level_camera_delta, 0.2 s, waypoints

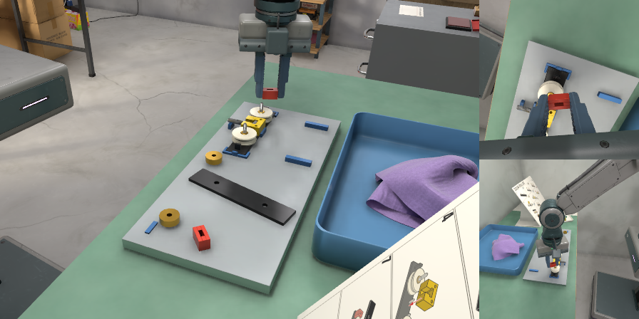R 62 318 708, 0 100 0, 100 0 4, 25. Camera 394, 2 55 84, 100 -3 0

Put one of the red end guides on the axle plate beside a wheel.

R498507515501535500489
